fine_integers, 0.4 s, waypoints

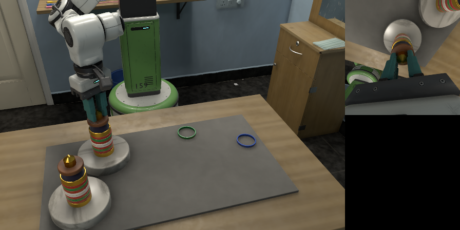R 749 -214 170, 0 0 -100, 58 -82 0, 25. Base. Camera 1478 -161 669, -79 17 -58, 21 98 -1
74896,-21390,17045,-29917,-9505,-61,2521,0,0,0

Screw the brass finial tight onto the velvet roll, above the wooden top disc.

74903,-21412,17010,-29896,-9572,-56,4021,8,2,1
